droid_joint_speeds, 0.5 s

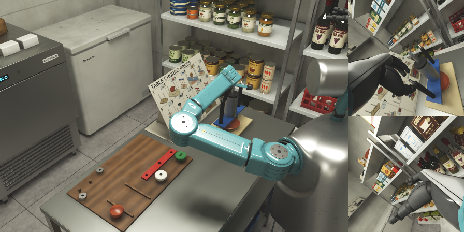R joints 93 42 -7 127 35 -106 120, 499 -316 547, 86 50 3, 50 -86 -2, 96, tips 15 -12 123, 21 106 124, 4 106 125. L joints 113 50 -78 117 69 -70 48, 553 140 243, 20 -8 -98, -89 39 -22, 38, tips 15 -21 124, 24 -73 125, 6 -73 125. Torso joints 211. Base. Camera -438 817 991, 74 -33 -59, -41 -91 0

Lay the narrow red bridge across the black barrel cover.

[0.01, 0.00, 0.00, -0.01, 0.00, -0.01, 0.00, 0.00, 0.000, 0.000, 0.000, 0.000, 0.000, 0.000, 0.000, 0.000, 0.000, -0.01, 0.25, -0.04, 0.00, -0.09, 0.06, -0.11, 0.55, 0.000, 0.000, 0.000, 0.000, 0.000, 0.000, 0.000, 0.000, 0.000, -0.002, 0.000, 0.000, 0.000]
